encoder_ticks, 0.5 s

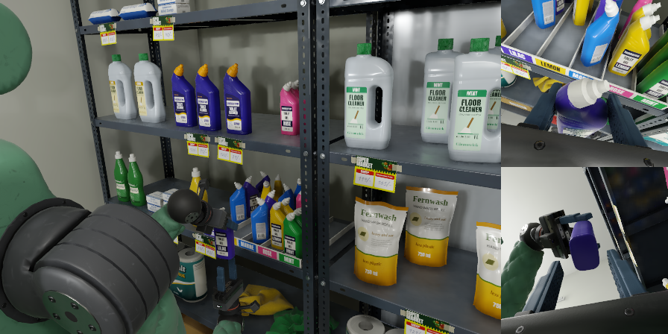R joints 16 -6 -17 68 -1 96 -111, 724 -27 -1, 0 0 100, 100 -5 -1, 55. L joints 29 11 -41 123 -5 -94 37, 734 -28 130, 80 -9 -59, -11 -99 0, 55. Torso joints 694. Base. Camera -236 -583 642, 86 41 -29, 41 -91 -6
2225,1983,1857,2820,2040,3139,787,55,2383,2168,1581,3442,1993,979,2469,55,694,0,0,2048

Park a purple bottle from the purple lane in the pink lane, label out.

2225,1983,1857,2820,2040,3138,787,55,2427,2143,1573,3374,2017,1033,2452,46,694,0,0,2048
